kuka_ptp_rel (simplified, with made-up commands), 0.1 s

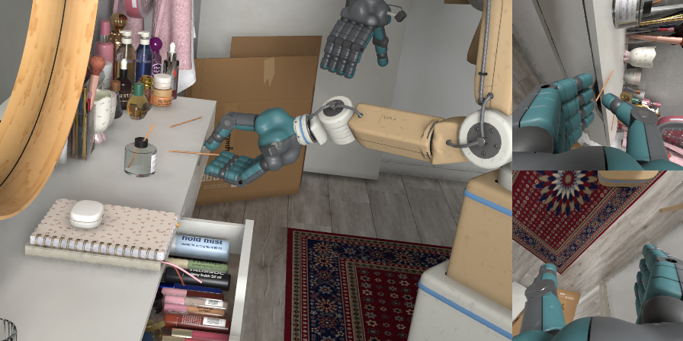R joints 51 12 46 14 -95 -84, 662 -242 93, 0 0 -100, 0 100 0, 156, tips 0 -96 181, 43 93 184, 14 93 184, -14 93 184, -43 93 184. L joints -13 -2 95 -52 -32 -121, 496 376 4, 76 47 -45, 39 22 89, 16, tips 0 22 180, 43 -19 184, 14 -19 184, -14 -19 184, -43 -19 184. Torso joints 681. Camera -623 1373 605, 66 -65 -39, -67 -74 11

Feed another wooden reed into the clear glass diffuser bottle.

L: GRIP(16.3)
